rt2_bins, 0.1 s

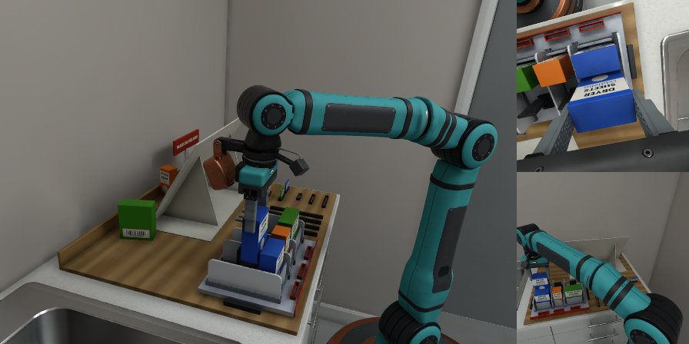R 550 209 187, 0 0 -100, 28 96 0, 67. Base. Camera 560 901 554, -1 -93 -36, -100 -1 6

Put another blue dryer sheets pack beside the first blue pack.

0 128 128 116 128 128 128 102 128 128 128
